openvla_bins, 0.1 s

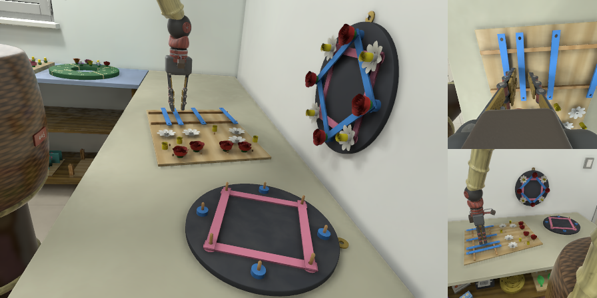R -178 -170 1065, -9 91 41, 95 -4 30, 27. Base. Camera 1161, 10 -90 -42

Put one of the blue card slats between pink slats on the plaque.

128 128 128 128 128 128 53 128 128 128
